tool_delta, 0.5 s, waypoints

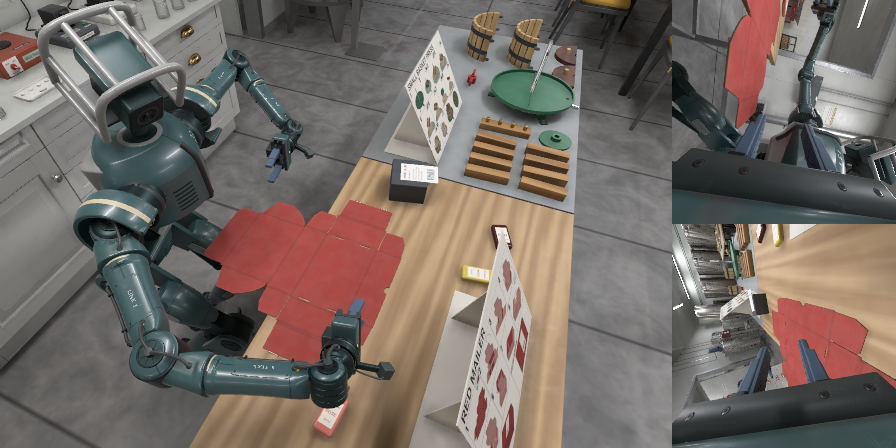R 51 773 424, 29 45 85, 1 88 -47, 40. L -193 834 939, -24 1 -97, 0 -100 -1, 50. Base. Camera 1706, 0 75 66, 100 0 0

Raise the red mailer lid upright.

R495527508500500500500 L497470502 B500500500
